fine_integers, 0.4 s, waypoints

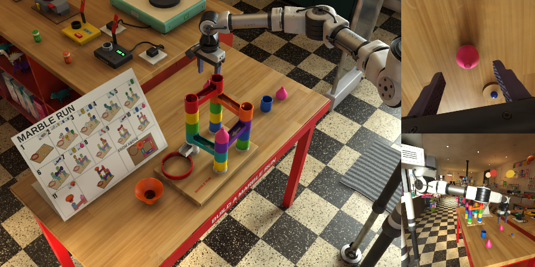R 869 -154 86, 0 0 -100, 97 -23 0, 68. Base. Camera 317 968 1145, 31 -59 -74, -89 -46 0
86927,-15400,8570,24610,19462,39,6785,0,0,0

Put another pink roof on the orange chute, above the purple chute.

86897,-15342,2332,24600,19456,24,6785,5,0,0
